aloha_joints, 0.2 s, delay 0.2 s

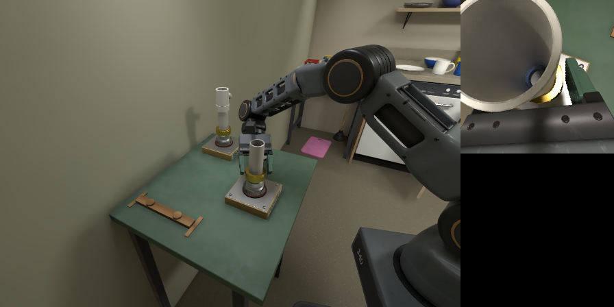R joints 41 51 76 27 97 28, 445 -226 109, -17 76 -63, 98 22 0, 70. Torso joints 520. Camera 404 302 513, 18 -81 -55, -98 -21 -1
[0.722, 0.895, 1.324, 0.477, 1.694, 0.493, 0.75, 0.520]

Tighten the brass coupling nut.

[0.608, 1.002, 1.120, 0.210, 1.895, 0.239, 0.60, 0.520]
